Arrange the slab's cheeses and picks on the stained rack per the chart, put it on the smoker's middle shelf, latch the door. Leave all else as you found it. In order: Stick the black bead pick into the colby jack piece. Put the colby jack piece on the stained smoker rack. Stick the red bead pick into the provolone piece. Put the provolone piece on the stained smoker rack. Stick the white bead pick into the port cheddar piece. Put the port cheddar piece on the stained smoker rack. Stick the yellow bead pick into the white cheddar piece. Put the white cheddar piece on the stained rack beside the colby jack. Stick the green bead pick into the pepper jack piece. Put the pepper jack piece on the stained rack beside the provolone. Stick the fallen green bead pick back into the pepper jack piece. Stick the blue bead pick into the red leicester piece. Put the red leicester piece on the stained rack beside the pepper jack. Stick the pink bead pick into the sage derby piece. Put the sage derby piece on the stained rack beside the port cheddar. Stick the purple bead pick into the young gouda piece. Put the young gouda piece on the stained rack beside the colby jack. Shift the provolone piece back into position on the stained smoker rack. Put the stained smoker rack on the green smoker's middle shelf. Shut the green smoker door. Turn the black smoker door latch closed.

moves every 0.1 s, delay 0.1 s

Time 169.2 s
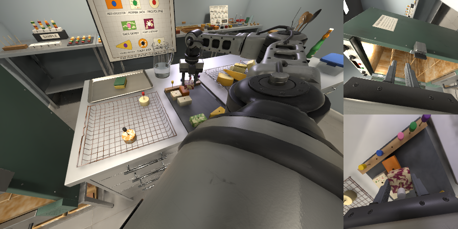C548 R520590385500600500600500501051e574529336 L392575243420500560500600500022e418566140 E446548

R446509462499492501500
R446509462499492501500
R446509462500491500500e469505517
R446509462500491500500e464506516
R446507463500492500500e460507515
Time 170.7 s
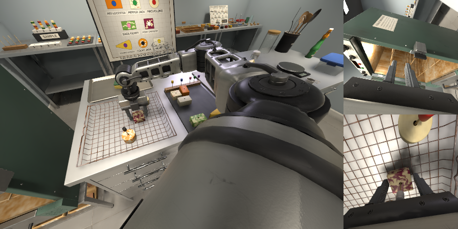C548 R459606343500600500594500533064e529539350 L392575243420500560500600500022e418566140 E446548

hold
hold
R500492500
R500483501
R500468501501501501500
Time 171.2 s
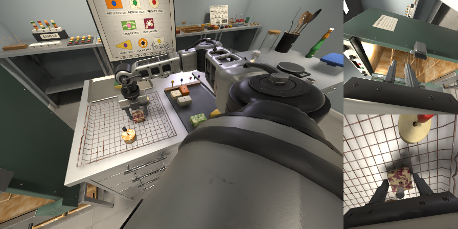C548 R459604343500600500594500533064e529538350 L392575243420500560500600500022e418566140 E446548

R502458503
R507459510500504500500
R513469517500508500466
R517483524500518500500
R520493528500526500500
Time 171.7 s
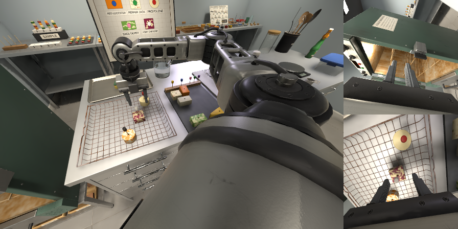C548 R463586348499600501597501524044e534532351 L392575243420500560500600500022e418566140 E446548

R524499534500530500500
R528501538500532500500
R530502541500532500500
R530502541500532500500
R530502541500532500500
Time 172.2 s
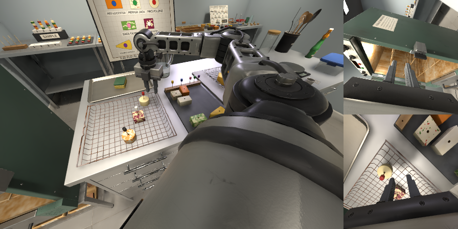C548 R477586368500600501595501468030e546532349 L392575243420500560500600500022e418566140 E446548

R530502541500532500500
R530502542500532499500
R529502541500531499500e503496500
R528502539501530500500
R526501537501528500500
